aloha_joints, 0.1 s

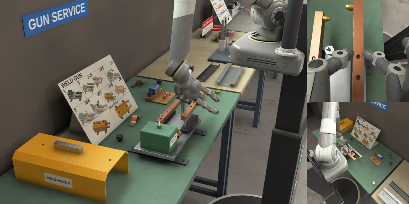R joints -49 52 8 120 -53 59 -110, 299 173 135, 1 -64 -76, -100 -7 5, 16, tips 0 -20 176, 30 94 177, 0 19 178, -30 107 171. Torso joints 995. Base. Camera -301 1595 851, 45 -79 -42, -87 -49 0
[-0.854, 0.905, 0.131, 2.099, -0.924, 1.021, -1.923, 0.10, 0.000, -0.020, 0.176, 0.030, 0.094, 0.177, 0.000, 0.019, 0.178, -0.030, 0.107, 0.171, 0.995, 0.000, 0.000, 0.000]

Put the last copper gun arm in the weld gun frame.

[-0.853, 0.902, 0.132, 2.099, -0.924, 1.025, -1.927, 0.01, 0.000, 0.000, 0.167, 0.030, 0.094, 0.177, 0.000, -0.011, 0.163, -0.030, 0.108, 0.170, 0.995, 0.000, 0.000, 0.000]
